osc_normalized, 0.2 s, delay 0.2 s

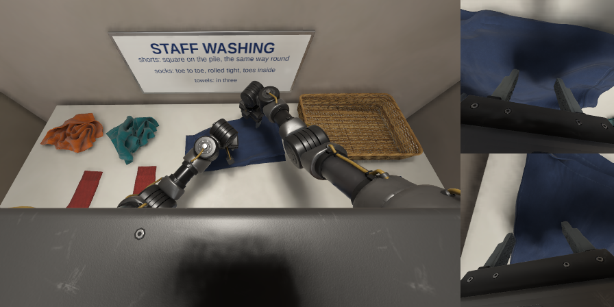R 663 -101 50, 18 -7 -98, -72 -69 -9, 86. L 495 27 58, 25 3 -97, -7 100 1, 66. Base. Head 0 63. Camera 113 0 755, 45 0 -89, 0 -100 0

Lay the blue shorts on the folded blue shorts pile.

[-0.001, 0.059, 0.004, -0.034, -0.022, 0.207, -0.45, -0.041, -0.074, -0.005, 0.003, -0.073, 0.014, -0.19, 0.000, 0.000, 0.000, 0.000, 0.000]
